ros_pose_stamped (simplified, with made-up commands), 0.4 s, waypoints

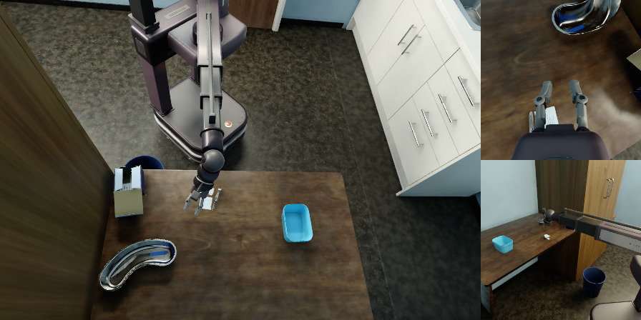R 611 -617 850, 19 -68 -70, -91 -40 14, 28. Camera 857 -799 1818, -24 41 -88, 73 68 12
pose: {position: {x: 0.6105, y: -0.6172, z: 0.8496}, orientation: {x: 0.786, y: -0.483, z: 0.283, w: 0.261}}
gripper: {position: 0.0279}

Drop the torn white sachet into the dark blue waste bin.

pose: {position: {x: 0.6040, y: -0.5499, z: 0.8713}, orientation: {x: 0.800, y: -0.398, z: 0.400, w: 0.203}}
